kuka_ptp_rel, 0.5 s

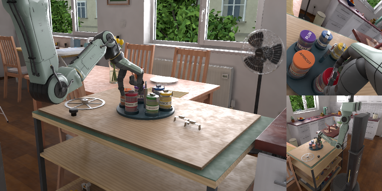R joints -15 5 113 -25 -90 38, 577 62 123, 0 0 -100, 88 -48 0, 37, tips 20 17 148, 19 93 150, 8 54 76, -14 52 68. Torso joints 772. Base. Camera -305 -811 457, 71 65 -27, 67 -74 1

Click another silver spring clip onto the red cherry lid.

PTP_REL {A1 0.25, A2 -0.48, A3 -1.13, A4 0.11, A5 1.53, A6 0.45}
GRIP(24.1)
SET_thumb({thumb_x -2.7, thumb_y -41.0, thumb_z 9.9})
SET_index({index_x -6.3, index_y 37.6, index_z 10.8})
